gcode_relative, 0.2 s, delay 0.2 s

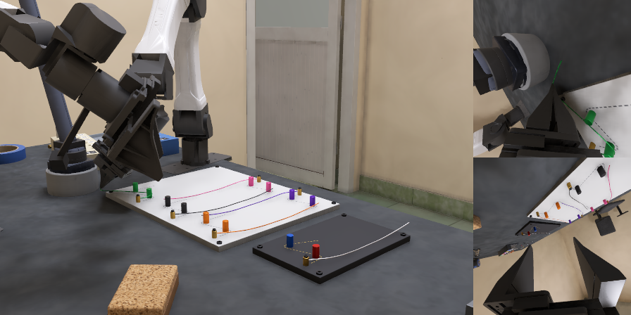R 335 -81 117, 48 63 -61, -70 69 17, 75. L 77 20 12, -52 -38 -77, 71 31 -63, 0. Camera 924 -622 330, -60 76 -25, 78 62 -1

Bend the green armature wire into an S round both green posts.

T2 G91 G1 X-2.7 Y15.0 Z2.0 A-0.2 B-0.2 C0.0 S0.0
